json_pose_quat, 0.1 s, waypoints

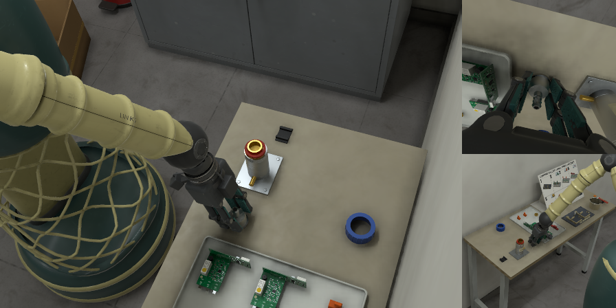R 696 16 30, 31 3 -95, -10 99 0, 36. Camera 1059 -336 1037, -37 39 -84, 83 54 -12
{"arm": {"position": [0.696, 0.016, 0.030], "rotation": [0.157, -0.051, 0.986, 0.006], "gripper": 0.036}}

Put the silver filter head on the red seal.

{"arm": {"position": [0.693, 0.017, 0.051], "rotation": [0.162, -0.049, 0.986, 0.006], "gripper": 0.025}}
